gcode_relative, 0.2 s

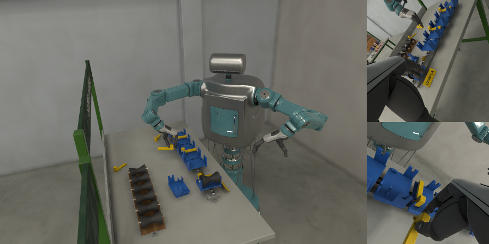R 519 -128 124, -2 -2 -100, -57 82 -1, 5, tips 15 31 124, 16 59 126, 7 44 64. L 438 400 191, 0 0 -100, -34 94 0, 96, tips 15 22 118, 21 -115 119, 5 -115 120. Base. Camera 1491 703 849, -72 -55 -42, -59 81 -5

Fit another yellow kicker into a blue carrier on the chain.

T1 G91 G1 X0.5 Y7.6 Z8.2 A-0.2 B0.8 C-12.2 S0.0
